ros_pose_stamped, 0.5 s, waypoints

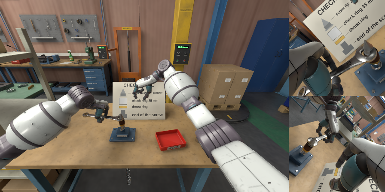R 886 138 227, 14 23 -96, -24 95 19, 21, tips 21 29 153, 23 87 154, 8 54 93. L 741 350 133, 3 6 -100, -100 0 -3, 6, tips 25 -40 133, 27 -77 135, 9 -55 79. Base. Camera 214 13 594, 88 13 -47, 14 -99 0
right_pose: {position: {x: 0.8856, y: 0.1381, z: 0.2266}, orientation: {x: -0.110, y: 0.985, z: 0.108, w: 0.083}}
right_gripper: {position: 0.0208}
right_thumb: {thumb_x: 0.0214, thumb_y: 0.0292, thumb_z: 0.1534}
right_index: {index_x: 0.0226, index_y: 0.0868, index_z: 0.1544}
right_middle: {middle_x: 0.0083, middle_y: 0.0542, middle_z: 0.0928}
left_pose: {position: {x: 0.7408, y: 0.3499, z: 0.1327}, orientation: {x: -0.708, y: 0.706, z: 0.012, w: 0.033}}
left_gripper: {position: 0.0061}
left_thumb: {thumb_x: 0.0248, thumb_y: -0.0398, thumb_z: 0.1327}
left_index: {index_x: 0.0265, index_y: -0.0774, index_z: 0.1349}
left_middle: {middle_x: 0.0087, middle_y: -0.0553, middle_z: 0.0788}
base: {forward: 0.0000, left: 0.0000, turn_left: 0.000}

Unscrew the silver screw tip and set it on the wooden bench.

right_pose: {position: {x: 0.8852, y: 0.1382, z: 0.2268}, orientation: {x: -0.110, y: 0.985, z: 0.107, w: 0.083}}
right_gripper: {position: 0.0211}
right_thumb: {thumb_x: 0.0211, thumb_y: 0.0290, thumb_z: 0.1534}
right_index: {index_x: 0.0225, index_y: 0.0870, index_z: 0.1544}
right_middle: {middle_x: 0.0082, middle_y: 0.0540, middle_z: 0.0927}
left_pose: {position: {x: 0.7371, y: 0.3627, z: 0.1327}, orientation: {x: -0.708, y: 0.706, z: 0.010, w: 0.031}}
left_gripper: {position: 0.0000}
left_thumb: {thumb_x: 0.0255, thumb_y: -0.0479, thumb_z: 0.1289}
left_index: {index_x: 0.0280, index_y: -0.0672, index_z: 0.1302}
left_middle: {middle_x: 0.0086, middle_y: -0.0553, middle_z: 0.0787}
base: {forward: 0.0000, left: 0.0001, turn_left: 0.000}
